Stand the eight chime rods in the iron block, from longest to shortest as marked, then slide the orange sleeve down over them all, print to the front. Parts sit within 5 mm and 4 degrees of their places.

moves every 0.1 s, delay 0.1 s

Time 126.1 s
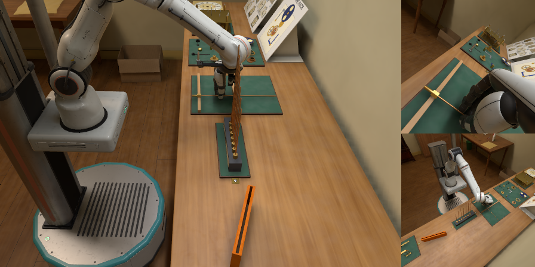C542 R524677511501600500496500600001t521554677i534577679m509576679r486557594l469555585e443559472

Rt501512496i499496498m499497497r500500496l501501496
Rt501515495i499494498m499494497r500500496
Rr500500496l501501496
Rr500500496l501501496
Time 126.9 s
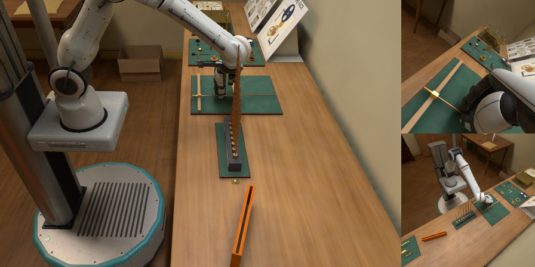C542 R524677511501600500496500600000t521556676i533577677m508577677r486558584l470558576e442559472

R500487498499501499500r500501496l500501497
R499482497498502497500
R498478496496504495500
R499475494494506493500i499494498r499502499l500501499
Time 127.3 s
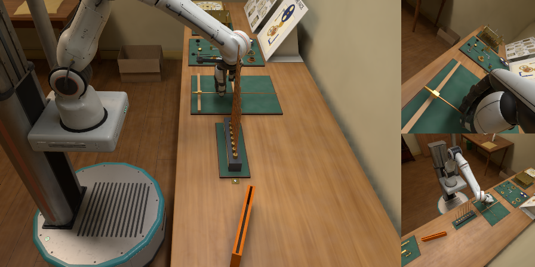C542 R524672510504600498498502600000t521556676i533577677m508577678r486558581l469559573e436556472

R500475491492509491500
R499477489490510490500
R500478487490510489500r500502499
R501478487490510488500
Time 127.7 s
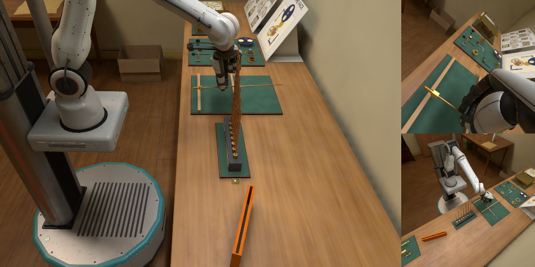C542 R525662505515598484513514598000t521556676i534577677m508577678r486560580l469560572e421549472

R502479486490510488500
R502480485489510488500
R503482485489510488500
R504483485489510488500
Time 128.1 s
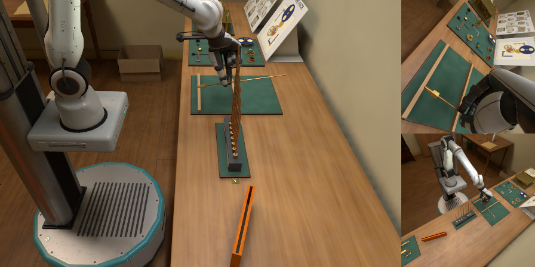C542 R527652497529589464534526591000t521556676i534577677m508577678r486561579l469560572e408546471

R504484484489510488500
R504485484490510488500
R504487485490509489500
R504489485490509489500
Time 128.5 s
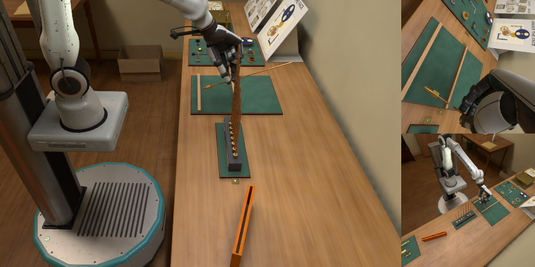C542 R530646490535579449550530581000t521556676i534577677m508577678r486561579l469560572e401545470

R504491486490509490500
R503492486490509490500
R503494486490509490500
R503494485489509489500
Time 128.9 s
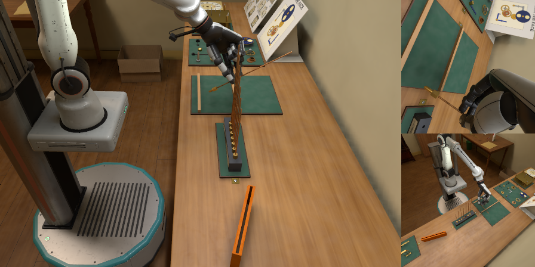C542 R531642483538565434565532569000t521556676i534577678m508577678r486561579l469560572e399545470

R504495485489510489500
R503497485489510488500
R503497486488510488500
R502498486488510488500
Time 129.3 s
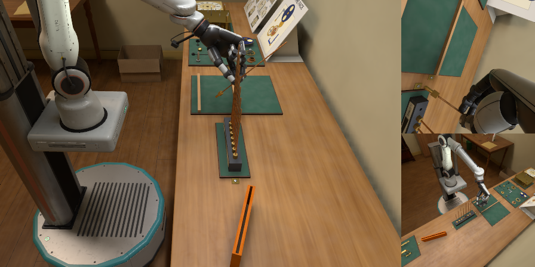C542 R533639476536549421579529554000t521556676i534577678m508577678r486561579l469560572e403546473

R502500486488511488500
R501502487488510488500
R500503488488510488500
R499504490488511489500
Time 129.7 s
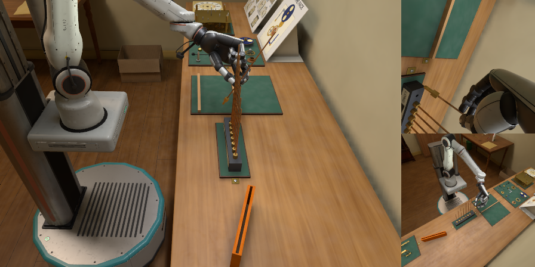C542 R533638470529528408592519535000t521557676i534577677m508577678r486561579l469560572e413548478

R498505490488511489500
R497507491488511488500
R496508492489510489500
R495508494490509490500
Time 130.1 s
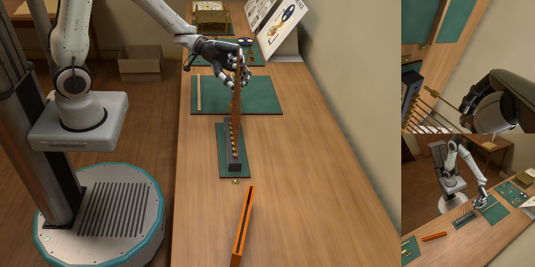C542 R532640466517510402598508518000t521557676i534577677m508577678r486561579l469560572e426553487

R496506496492507492500
R496505497494505495500
R497502497496504497500
hold
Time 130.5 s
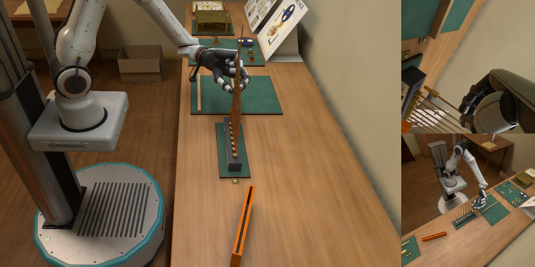C542 R530642465509501400600500509000t521557676i534577677m508577678r486561579l469560572e433558492

hold
R499500499
hold
R499500499499500500500
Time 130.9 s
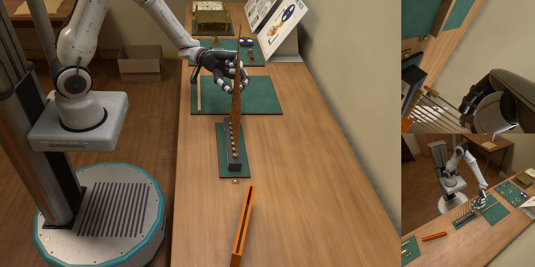C542 R530642465509500400600500509000t521557676i534577677m508577678r486561579l469560572e434558492

R498502498
R498504498499500500500
R497504498498500500500
R498503498
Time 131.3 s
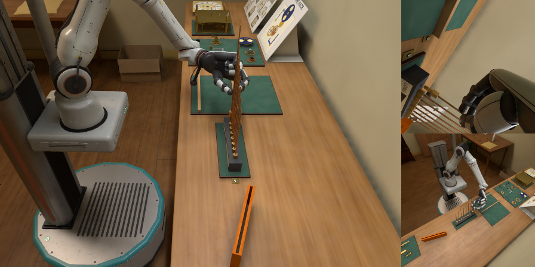C542 R530644465509498400600500509000t521557676i534577677m508577678r486561579l469560572e436559493

hold
hold
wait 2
R499500500
R499501500
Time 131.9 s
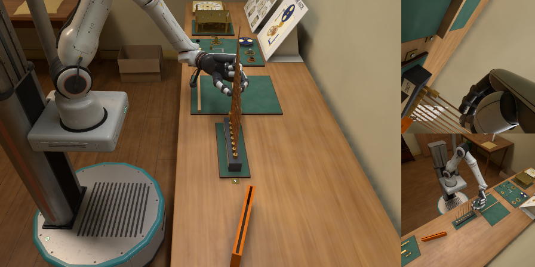C542 R530644465509497400600500509000t521557676i534577677m508577678r486561579l469560572e436559493

R499501500
R499501500
R499501499
R499502499
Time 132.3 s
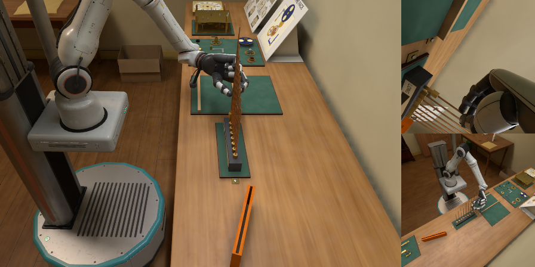C542 R530645465509497400600500509000t521557676i534577677m508577678r486561579l469560572e437560494

R499502499
R499502499
R499503499
R499505499
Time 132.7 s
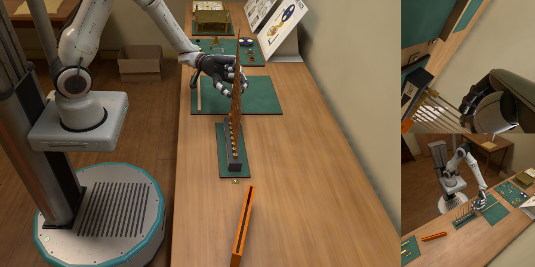C542 R530647465509497400600500509000t521557676i534577677m508577678r486561579l469560572e437561494

R499505499
R499504499
R499504499
R499504499
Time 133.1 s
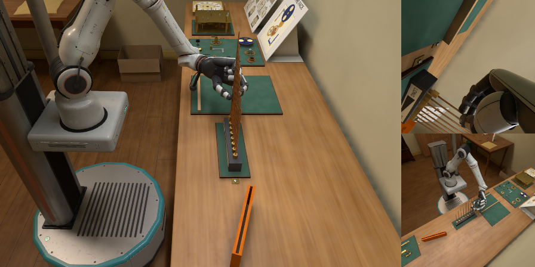C542 R530649465509497400600500509000t521557676i534577677m508577678r486561579l469560572e439562495

R499504499
hold
R499501499
hold
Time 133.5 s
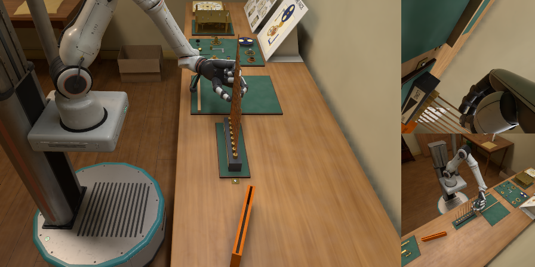C542 R530650465509497400600500509000t521557676i534577677m508577678r486561579l469560572e440562496

R499499499
hold
Rt500507498i499496499m500496498
R499500499t500501500i500499500m500499500
Rt500499500i500501500m500501500
R499500499t500499500i500502500m500502500
R499499500t500498500i500502500m500503500
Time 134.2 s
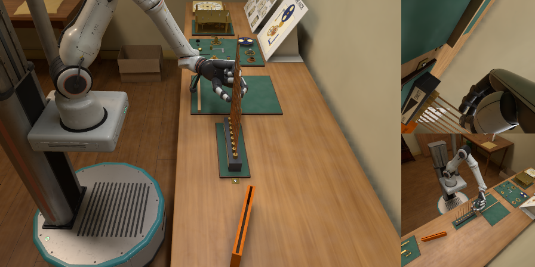C542 R530651465509497400600500509002t521555676i534578678m509578678r486561579l469560572e440563496

R499496503t500498500i500503500m500503500
R499492507t500496500i500504500m500505500r500499501l500499501
R501488511501501500500t500490500i500509500m500510500r500496504l501497504
R505486512503504499500t501495500i500504500m500504500r500498504l502496506
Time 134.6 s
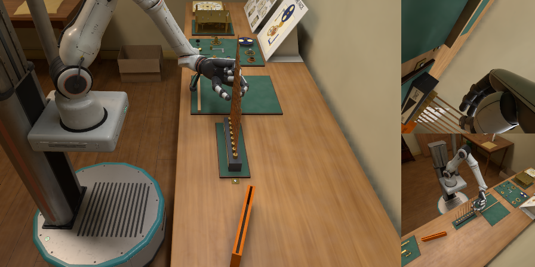C542 R530649467509497400600500509010t521551676i534582678m509583678r486560580l468559573e438562496

R510483510505507498500t501492500i500507500m500507500r500498509l501499506
R515482506508509498500t500489500i500510500m500510500l500499504
R520482502510511498500t500486500i500514500m500514500r500499504
R523482498512512498500r500500503l500500502
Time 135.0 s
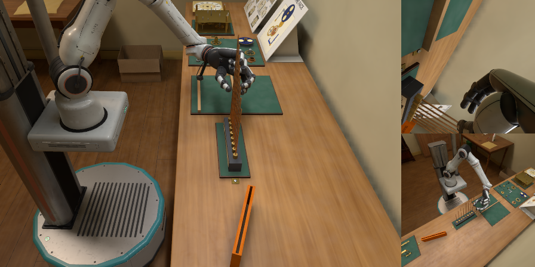C542 R534642471497507400600498497034t521538676i534594678m509595678r486557589l469556580e440563496

R524482496513512498500r500500503l501500502
R524481495513512498500i500502500r500500503l501500502
R524482494514511498500r500500502l501500502
R523482493515509498500l500500502
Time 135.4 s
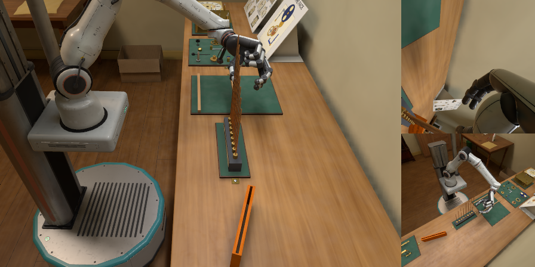C542 R544636470478526406597498477049t521531676i534601678m509602678r486557593l470556582e445566494

R522481491515508498500l500500502
R521481489516508498500
R521481486517508497500
R521482483516507497500
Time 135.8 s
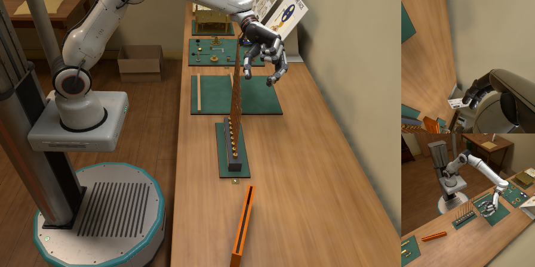C542 R555629466466550420593504463049t521531676i534602678m509602678r486557593l469556584e451569490

R520482480516506497500
R519483477517505498500
R519482472518504497500
R518484466518504496500
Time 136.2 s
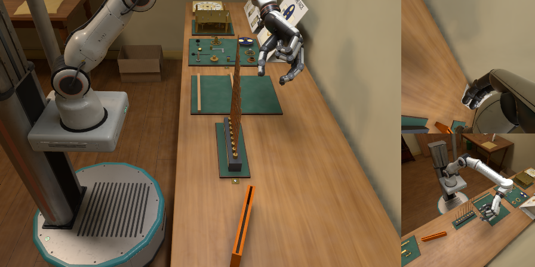C542 R562624460461566436590512457049t521531676i534602678m509602678r486557593l469556584e457573484

R516484460517503496500
R513486456517502496500
R511487450517502496500
R508491446517502496500
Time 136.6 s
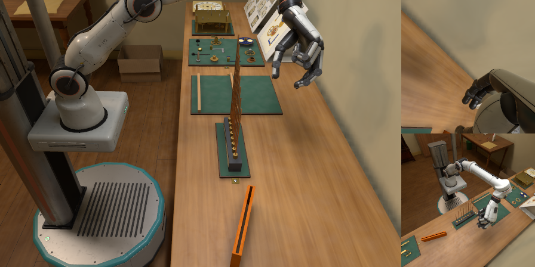C542 R569618444462582457588519457049t521531676i534602678m509602678r486557593l469556584e462576472

R505494444516502495500
R501497443514501495500
R497499443513500495500
R494503442513500496500
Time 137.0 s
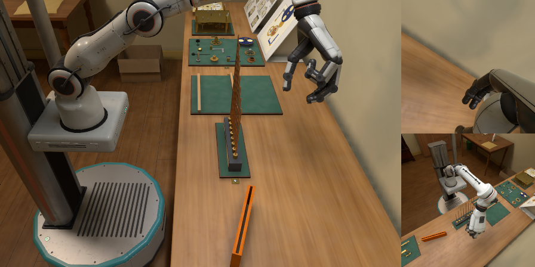C542 R571617421466591478589523461049t521531676i534602678m509602678r486557593l469556584e464580456

R491506444512501496500
R488509445511500496500
R485510447511500496500
R484513449511500496500
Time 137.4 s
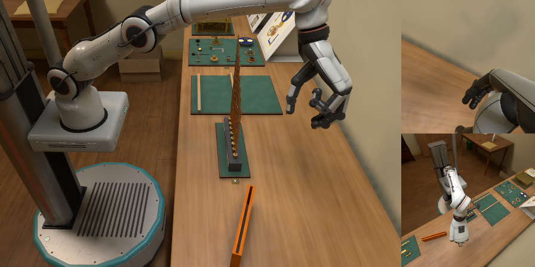C542 R568620398471596494591525466049t521531676i534602678m509602678r486557593l469556584e463585441

R482516449511500496500
R479517451511500495500
R477519453511500495500
R475521454511500494500
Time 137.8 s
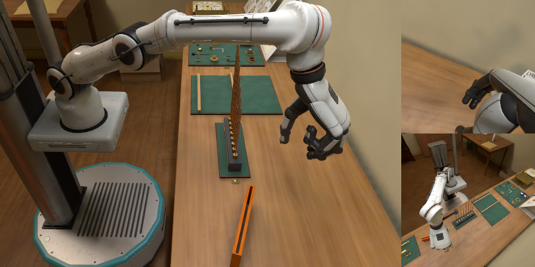C542 R560627378477597510592525471049t521531676i534602678m509602678r486557593l469556584e458589426

R474524456512500494500
R472524458512501493500
R471525461511501493500
R469526462511501492500
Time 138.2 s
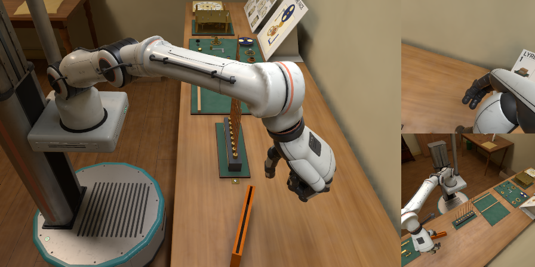C542 R550638360486595527595521476049t521531676i534602678m509602678r486557593l469556584e451593413

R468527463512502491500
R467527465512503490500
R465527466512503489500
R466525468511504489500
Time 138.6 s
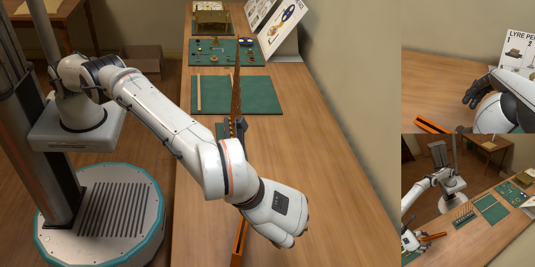C542 R537649345499590543596512477049t521531676i534602678m509602678r486557593l469556584e441599402

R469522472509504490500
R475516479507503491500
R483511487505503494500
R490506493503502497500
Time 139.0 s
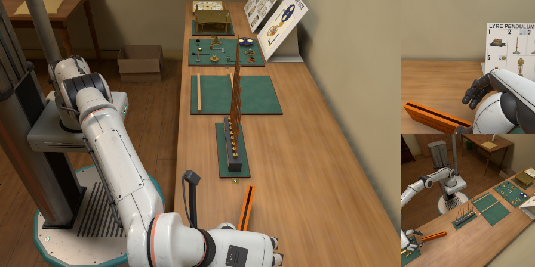C542 R526658334514583554596501473049t521531676i534602678m509602678r486557593l469556584e433605394

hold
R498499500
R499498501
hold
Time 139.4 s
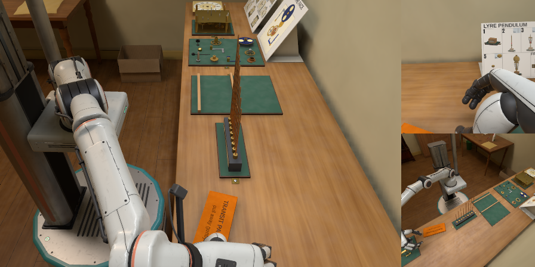C542 R524659332516582555596500472049t521531676i534602678m509602678r486557593l469556584e433606394

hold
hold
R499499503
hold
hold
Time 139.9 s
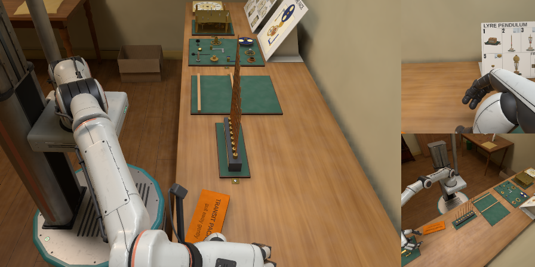C542 R524659333516582555596500472049t521531676i534602678m509602678r486557593l469556584e433604394

hold
R495496501499500500500t500497500i500503500m500503500
R489493502t500491500i500509500m500509500
R480492503498500500500t500486500i500514500m500514500
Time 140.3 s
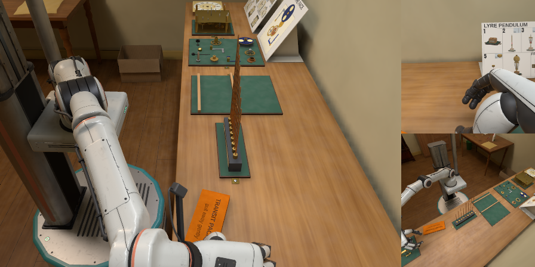C542 R523658333516582555596500472053t521530676i534604678m509604678r486557593l469556584e432601395

R472496504497500500500t500484500i500516500m500516500
R466504507496499501500t500483500i500516500m500516500
R464515510496499502500t500483500i500516500m500516500
R468522511497499502500i500511500m500511500
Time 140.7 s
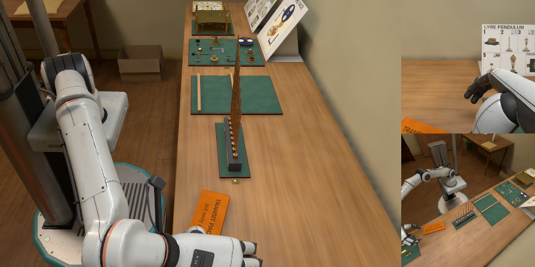C542 R509661335515585550596499472100t521506676i534628678m509627678r486557593l469556584e425586400

R475524510498499501500t500494500m500506500
R484520507498499501500
R491513505
R496505503
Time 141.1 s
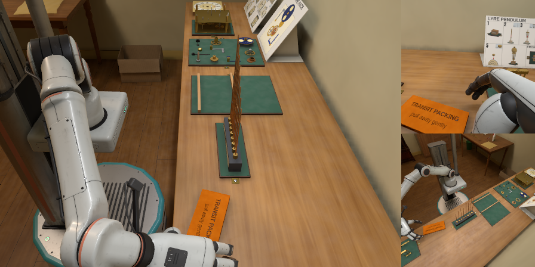C542 R501669338515587548596499472112t521500676i534633678m509633678r486557593l469556584e422582402

hold
hold
hold
R501503503
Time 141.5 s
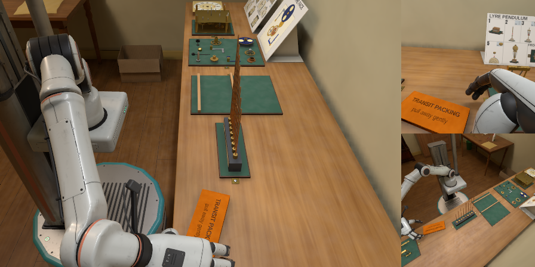C542 R501670338514587548596500473112t521500676i534633678m509633678r486557593l469556584e422582402

R502507505
R502512507
R502515509500500501500
R503514512
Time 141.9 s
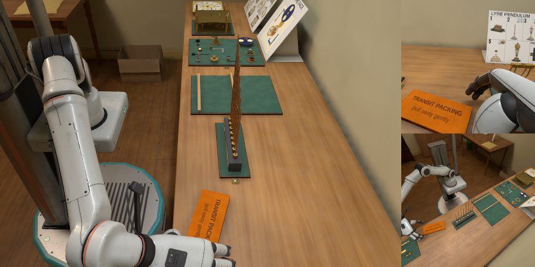C542 R502675340513587548596500473112t521500676i534633678m509633678r486557593l469556584e422583402

R503510512
R502506510
R501504507
hold
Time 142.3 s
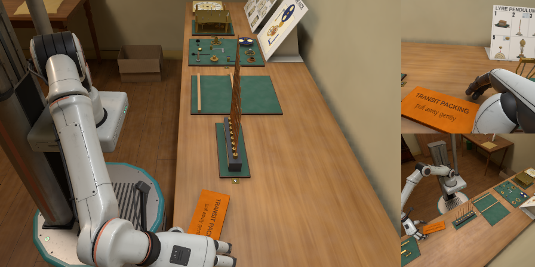C542 R503679344513587548596501473112t521500676i534633678m509633678r486557593l469556584e423581403

hold
R499499501
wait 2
R500500501
R500502501
R499503501
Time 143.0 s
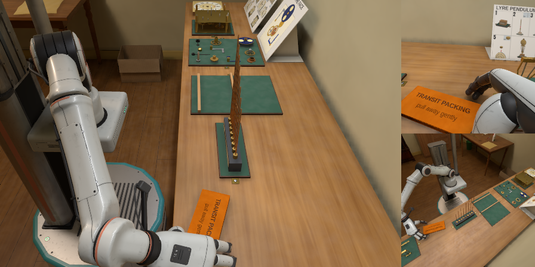C542 R503680345513587548596501473112t521500676i534633678m509633678r486557593l469556584e423581403

R499503501500499499500
R499504501
R500499501500500500500
hold
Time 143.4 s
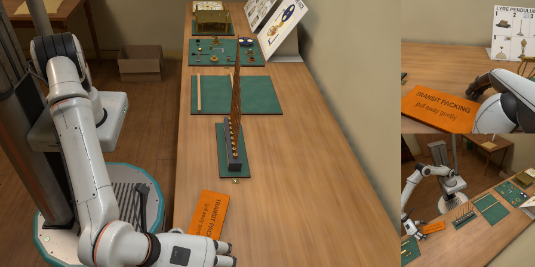C542 R503680344514587548596499473111t521500676i534633678m509633678r486557593l469556584e423582403

hold
R499499501
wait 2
R499498501t500504500i500498500m500498500
R500497502t500507500i500495500m500495500
